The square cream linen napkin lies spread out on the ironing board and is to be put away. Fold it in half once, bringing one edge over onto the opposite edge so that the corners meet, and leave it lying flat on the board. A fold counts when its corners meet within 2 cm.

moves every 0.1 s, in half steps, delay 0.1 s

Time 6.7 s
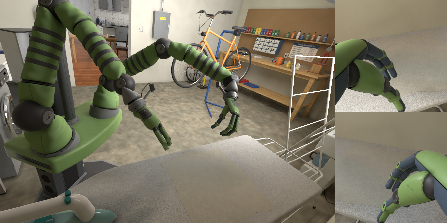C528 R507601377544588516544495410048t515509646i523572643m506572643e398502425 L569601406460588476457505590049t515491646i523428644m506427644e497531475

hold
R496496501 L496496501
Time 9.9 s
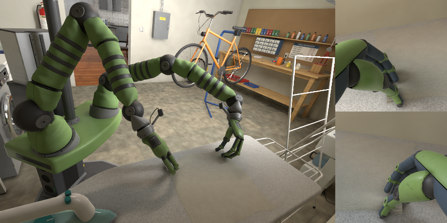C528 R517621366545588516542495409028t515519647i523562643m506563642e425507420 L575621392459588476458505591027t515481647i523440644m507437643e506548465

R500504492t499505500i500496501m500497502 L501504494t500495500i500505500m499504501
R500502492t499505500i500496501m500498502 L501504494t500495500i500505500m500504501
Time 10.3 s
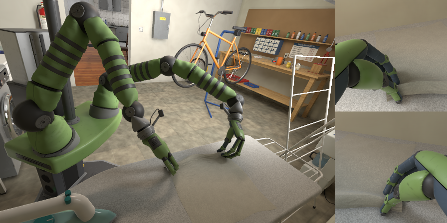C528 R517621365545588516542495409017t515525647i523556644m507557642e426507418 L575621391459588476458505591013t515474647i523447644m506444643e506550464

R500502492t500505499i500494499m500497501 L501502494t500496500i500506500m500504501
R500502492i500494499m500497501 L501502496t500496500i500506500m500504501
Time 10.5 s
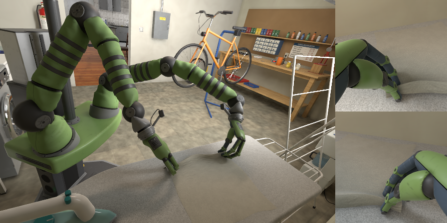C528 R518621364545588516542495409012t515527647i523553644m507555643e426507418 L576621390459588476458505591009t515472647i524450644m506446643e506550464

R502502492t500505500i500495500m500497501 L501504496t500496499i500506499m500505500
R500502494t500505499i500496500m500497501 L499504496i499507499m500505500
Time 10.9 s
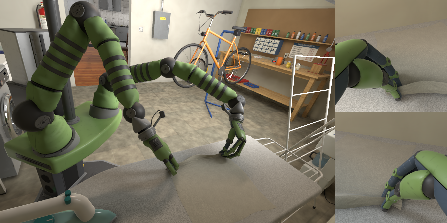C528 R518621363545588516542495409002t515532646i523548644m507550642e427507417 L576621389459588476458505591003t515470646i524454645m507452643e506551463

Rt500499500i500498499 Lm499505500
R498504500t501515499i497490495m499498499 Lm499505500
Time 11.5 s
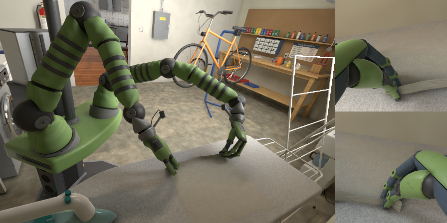C528 R518621363545588516542495409000t514534646i524545644m506549642e427507416 L576620389459588476458505591002t515471646i523454644m506454643e506552463

Ri493477486
Rt505542490 Lt504458492
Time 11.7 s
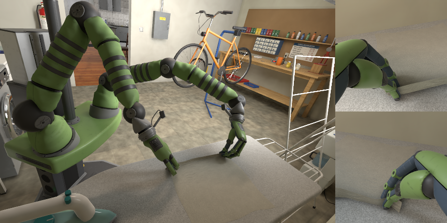C528 R518621363545588516542495409000t513535646i524546644m506549642e427507416 L576620389459588476458505591000t514470647i521455644m506454643e506552463

R496496501t504535493i494481489m499491496 L499498504t503466494i496520489m500511495
R495488503t504529495i495483491m499493497 L499488506t503472496i496517491m501509496
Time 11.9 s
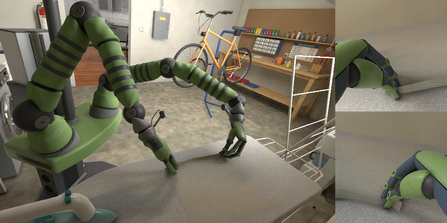C528 R518621363545588516542495409000t513535646i524546644m506549642e427507416 L576620389459588476458505591000t514470647i522455644m505454643e506552463

R495472505t503523497i496487494m500494498 L498472508t502475497i497515492m501508496
R492456506t503516498i496491495m500496498 L496454509t502478498i498514493m500507497
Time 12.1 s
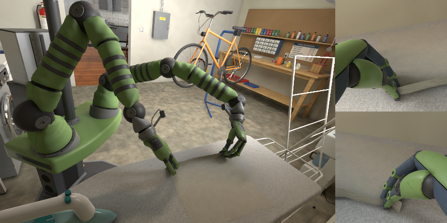C528 R518620363544588516542496409000t513535646i525545644m505549643e427506416 L576620389459588476458505591001t514470646i521455644m506454644e506552463

R492444508t502515498i496491495m500496498 L496442509t502480498i498513494e490478499
R492442508t502510499i497493497m500497499 L493440511t502481498i498512494m499506497
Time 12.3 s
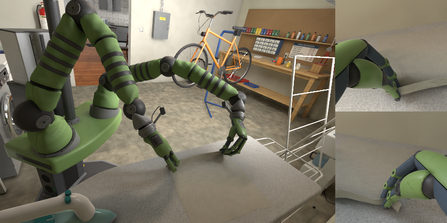C528 R518615364545588516542495409000t513535646i524547644m506550643e422504417 L576615390459588476458505591001t514470646i522455644m506453644e505549464

R494454507t502506500i498494498m500498500 L496454507t502482499i498511495
R495472503 L497472505t502483499i498511495
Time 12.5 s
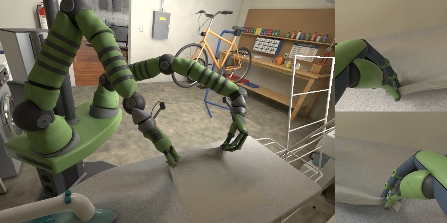C528 R517611365544588516542496409000t513535646i524547645m506550644e418503417 L575610391459588476458505591002t514471646i522455644m506453644e504546464

Rt502507500
Lt501487500i499509496m500505498
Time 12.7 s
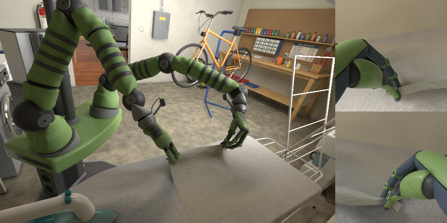C528 R517609365544588516542496409000t513534646i524547645m506550644e417502417 L575609391459588476458505591002t515471646i523455644m506453644e504546464

R498498500 Lt501492500i499506498m500504499
Lt500493500i499505498m500503499
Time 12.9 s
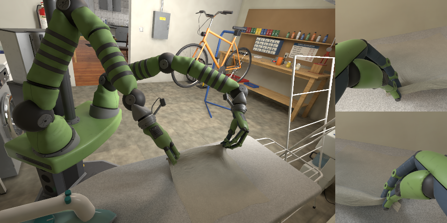C528 R517609365544588516542496409000t513534646i524547645m506550644e417502417 L575609391459588477458504591002t515471647i524455644m507453644e504546464

hold
R498494500 L498494501
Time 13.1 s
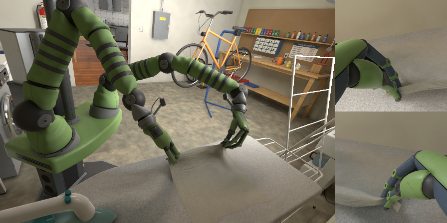C528 R517609365544588516542496409000t513534646i524547645m506550644e417502417 L575609391459588477458504591002t515471647i524455645m507453645e504546464

R495464497498496500500 L491464504498498500500
R491426494496492499500 L483426510497494497500
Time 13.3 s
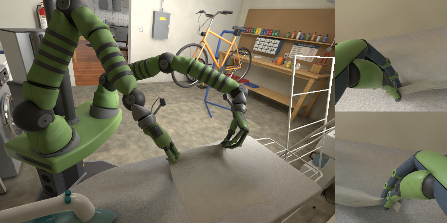C528 R517609365544588516542496409000t513534646i524547645m506550644e417502417 L575609391459588477458504591002t515471647i524455645m507453645e504546464

R486390490495488497500 L471390515495488497500
R481372485495484497500 L462372521495484497500
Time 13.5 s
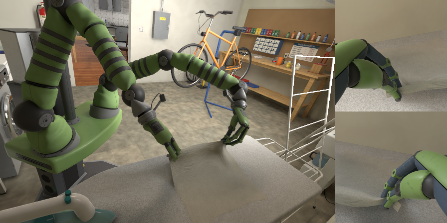C528 R517600364544588516545494411000t513534646i524547645m506550644e409499414 L573600392461588474455506589002t515471647i524455645m507453645e500538466

R480366482495482497500i498494497 L457366524496480499500
R480364481497480497500 L452364525497480497500e423398536
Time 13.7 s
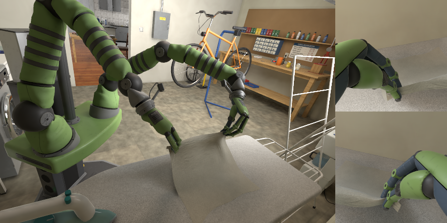C528 R515589363544588517550492414000t513534646i524547645m506550644e400496408 L570589394463588471451508587002t515471647i524455645m507453645e495529470

R480364481497480497500 L451364523497480497500e419406535
R480364481497480497500e405480404 L451364523497480497500e419416533
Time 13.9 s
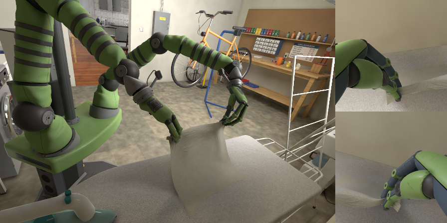C528 R514580361544588518553491416000t513534646i524547645m506550644e396494405 L567581395465588468447509584002t515471647i524455644m507453645e491525472

R484366483497480497500e417488413 L456364520497482497500
R485372486497484497500e430494425 L462368519497484497500
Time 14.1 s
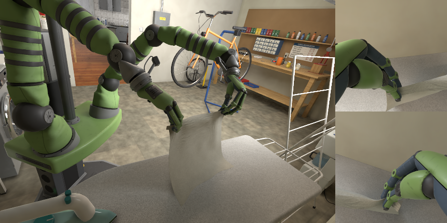C528 R512566360544588521559489420000t513534646i524547645m506550644e384492394 L563567397468588465441511580002t515471647i524455644m507453645e481514476

R490384491497488497500 L472382514497488497500
R491402494497492497500 L479400509496492499500
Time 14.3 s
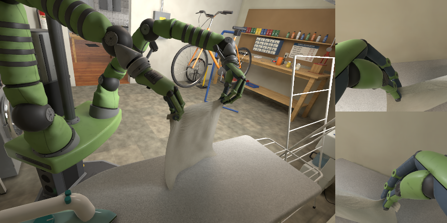C528 R511558359543587521562488422000t513534646i524547645m506550644e381492391 L561559398470588463438512578002t515471647i524455644m507453645e479512477

R497438495495496497500 L489438503497496497500
R501478494 L497478497497498497500
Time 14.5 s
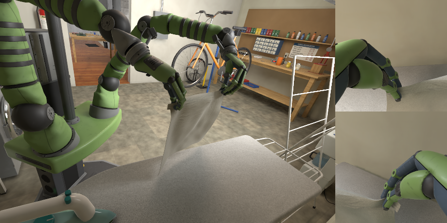C528 R511549358544587521563487424000t513534646i524547645m506550644e377492386 L559549398471588461436513576002t515471647i524455644m507453645e475509479

R506522491495500497500 L504524491497500497500
R512554485 L512556485495500497500
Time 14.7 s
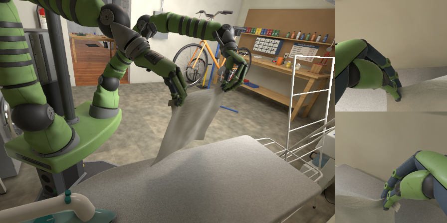C528 R511549358544587520563486424000t513534646i524547645m506550644e377492387 L559549398472588461436514576002t515471647i524455644m507453645e474508479

R524574469497500497500 L524574469
R537580454497500497500 L537578454495500497500
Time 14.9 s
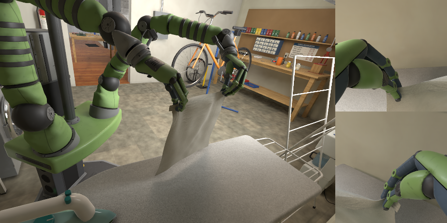C528 R513554356545587519563484424000t513534646i524547645m506550644e378491387 L561554396473587459437516576002t515471647i524455644m507453645e475509479

R546576441497500497500 L546574441
R549568436497500497500 L551570437497500497500
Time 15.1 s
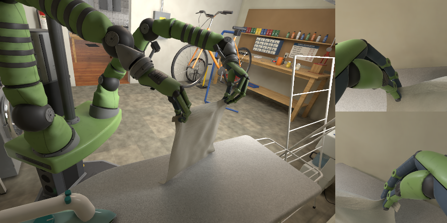C528 R517563351545587518563483424000t513534646i524547645m506550644e387491385 L565562391473587458437517576002t515471647i524455644m507453645e480514475

R550562434497500495500t502509499i498493496m500497498 L552564435497500497500
R550558434t502511499i498492496m500496498 L552560435497500497500
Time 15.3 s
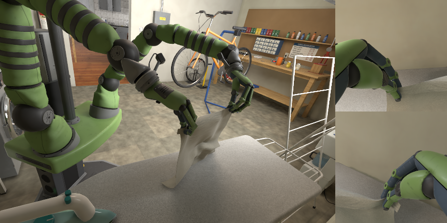C528 R521567347546587518563482425000t513534646i524547645m506550644e390491383 L569567387474587458437518576002t515471647i524455644m507453645e483516473

R550558434497500495500t503513499i497491496 L552558435497500497500
R552558435497500497500t503514499i497490496m500495498 L552558435497500497500
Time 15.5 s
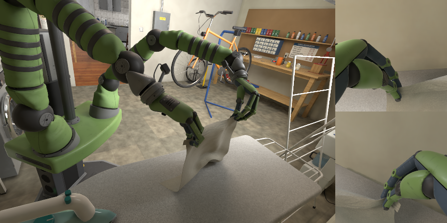C528 R525572341547587517563481425000t513535646i524547644m506550644e397492380 L573572382474587457437519576002t515471647i524455644m507453645e488522469

R552558433497500497500t503516499i497489495 L552558435497500497500
R547554438497500497500 L548554440497500497500
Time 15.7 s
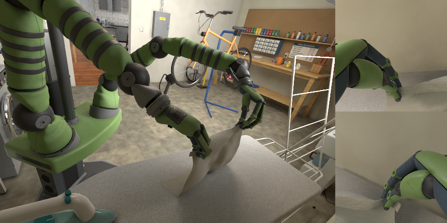C528 R530577336547587516563480425000t513535646i524547645m506550644e404493377 L578577376475587457437520575002t515471647i524455644m507453645e492529464

R540544446 L540546448497500497500
R532534454497500497500t502513499i497491496 L534536457497498497500
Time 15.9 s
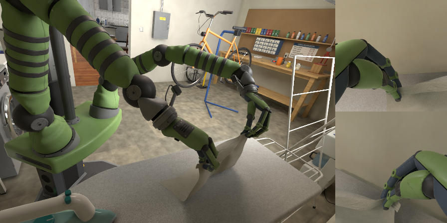C528 R535582329548586516563479425000t513535646i524546645m506550644e413495371 L583583370476586456438521575002t515471647i524455644m507453645e499541458

R528528462t502508499i498494497m500497498e556520491 L528528464497498497500
R525524467497502497500t502507499e560520517 L524524469497498497500
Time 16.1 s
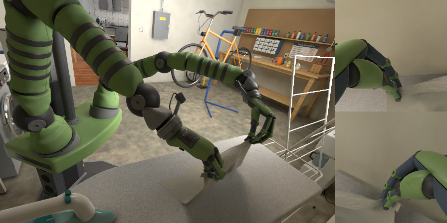C528 R538585326548586515563478426000t513534646i524547645m506550644e417497369 L586585366476586455437522575002t515471647i524455644m507453645e501547456

R521522472497500497500m500497499e565520535 L521522474497500497500
R515518483499500498500e553516534 L513514483
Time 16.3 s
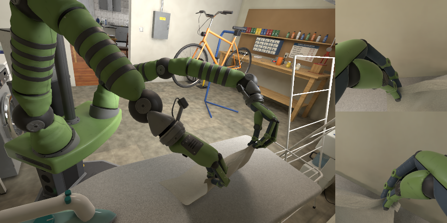C528 R539586324549586514562477425000t513534646i524547645m506550644e419497370 L588587364477586455437523575002t515471647i524455644m507453645e502551454

Re530510520
L499500498498500500500
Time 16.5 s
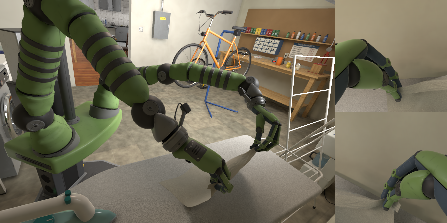C528 R541588322550586514562476426000t513534646i524547645m506550644e425499374 L589588362477586454438523575002t515471647i524455644m507453645e504558452

hold
L497498503
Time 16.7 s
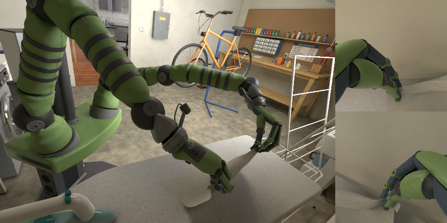C528 R541588322550586514562476426000t513534646i524547645m506550644e425499374 L589588362477586454438524575002t515471647i524455644m507453645e504558452

hold
hold
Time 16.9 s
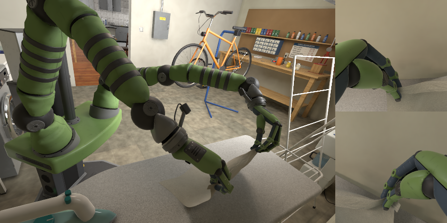C528 R541588322550586514562476426000t513534646i524547645m506550644e425499374 L589588362477586454438524575002t515471647i524455644m507453645e505558452

hold
L495498505
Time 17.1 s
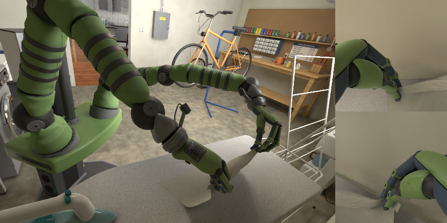C528 R541588322550586514562476426000t513534646i524547645m506550644e425499374 L589588362477586454438524575002t515471647i524455644m507453645e505558452

hold
L495496505
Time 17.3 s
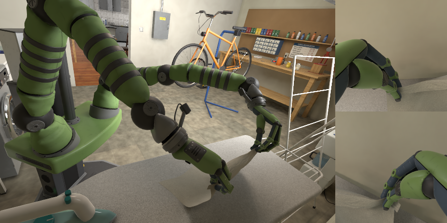C528 R541588322550586514562476426000t513534646i524547645m506550644e425499374 L589588363477586454438524575002t515471647i524455644m507453645e504557453

hold
R500498502
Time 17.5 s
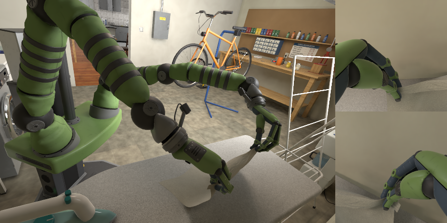C528 R541588322550586514562476426000t513534646i524547645m506550644e425499374 L589588363477586454438524575002t515471647i524455644m507453645e504557453

hold
hold
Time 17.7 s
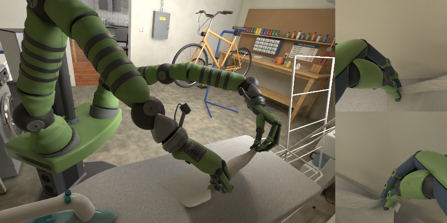C528 R541588322550586514562476426000t513534646i524547645m506550644e425499374 L589588363477586454438524575002t515471647i524455644m507453645e504557453

hold
R486510513505500505500e494498490 L489510510505500503500
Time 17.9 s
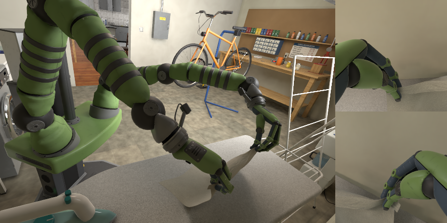C528 R541588322550586514562476426000t513534646i524547645m506550644e425499374 L589588363477586454438524575002t515471647i524455644m507453645e504557453

R475522525510500509500e489496487 L481524518510500509500
R464534534515500512500e485494484 L473536524515500512500
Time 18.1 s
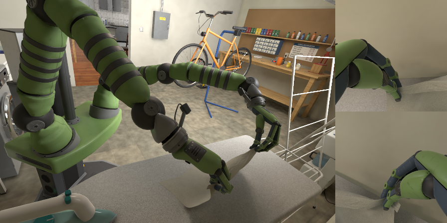C528 R540590324548586516563479425000t513534646i524547645m506550644e424499373 L588590364476586456437521575002t515471647i524455644m507453645e504555453

R462542538517500515500e489496487 L471542526517500515500
R459548541519500515500e495498495 L468548527519500515500
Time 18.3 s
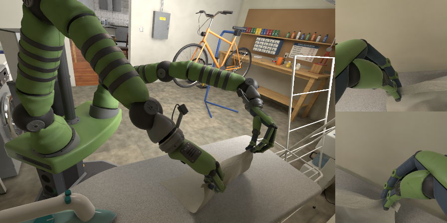C528 R536593327545587520563485424000t513534646i524547645m506550644e423498373 L586593366472587459437515576002t515471647i524455644m507453645e503553453

R456558545522500518500e514504524 L466556529521500516500
R450566549524500518500e535512556 L463562532521500516500
